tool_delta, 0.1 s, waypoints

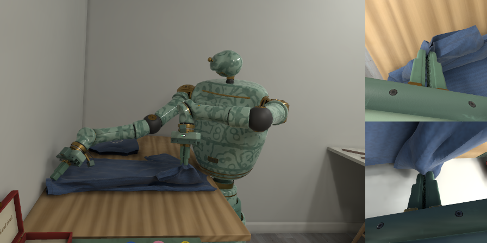R -439 466 1015, -35 61 -71, 82 -17 -54, 2. L 48 373 1074, 5 97 -24, -91 14 39, 5. Base. Camera 1319, 2 19 98, 99 -11 0

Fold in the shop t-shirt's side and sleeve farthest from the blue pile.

R500500500500500500498 L501499501500500500502 B499499500
